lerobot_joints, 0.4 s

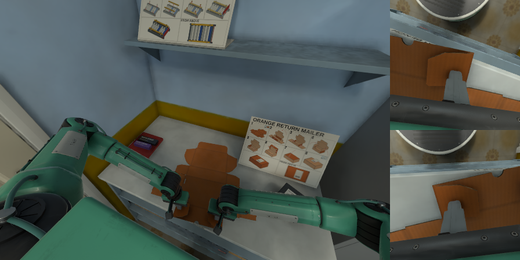R joints 64 15 -108 104 -122 67 -92, 389 40 27, -2 11 -99, -16 98 11, 0. L joints 67 53 -117 122 49 -56 94, 361 219 25, 2 -11 -99, -17 98 -11, 0. Torso joints 746. Base. Camera 133 36 765, 68 30 -66, 41 -91 0
{"right_j1.pos": 63.9, "right_j2.pos": 15.1, "right_j3.pos": -108.3, "right_j4.pos": 103.8, "right_j5.pos": -121.7, "right_j6.pos": 67.3, "right_j7.pos": -91.7, "right_grip.pos": 0, "left_j1.pos": 66.8, "left_j2.pos": 52.9, "left_j3.pos": -117.2, "left_j4.pos": 122.4, "left_j5.pos": 48.9, "left_j6.pos": -56.0, "left_j7.pos": 93.8, "left_grip.pos": 0, "t1.pos": 746.4, "forward.pos": 0.0, "left.pos": 0.0, "turn_left.pos": 0.0}

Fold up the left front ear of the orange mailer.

{"right_j1.pos": 70.3, "right_j2.pos": 18.5, "right_j3.pos": -104.8, "right_j4.pos": 106.2, "right_j5.pos": -113.7, "right_j6.pos": 70.0, "right_j7.pos": -96.2, "right_grip.pos": 0, "left_j1.pos": 76.4, "left_j2.pos": 61.7, "left_j3.pos": -117.3, "left_j4.pos": 125.1, "left_j5.pos": 60.2, "left_j6.pos": -57.5, "left_j7.pos": 82.2, "left_grip.pos": 0, "t1.pos": 747.5, "forward.pos": 0.1, "left.pos": 0.0, "turn_left.pos": 0.0}
